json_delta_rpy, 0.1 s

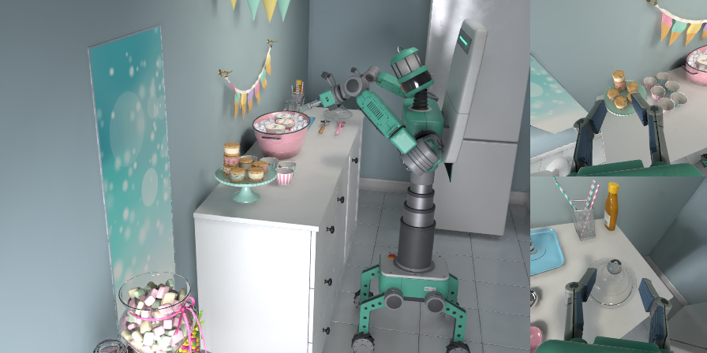R 377 -877 171, 61 -55 -57, -67 -74 0, 66. L 499 448 417, 86 -25 -44, -28 -96 0, 41. Base. Camera 287 2689 1016, 15 -92 -36, -99 -16 0

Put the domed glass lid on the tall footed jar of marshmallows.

{"right": {"position": {"x": 3.4, "y": -2.6, "z": -6.2}}}
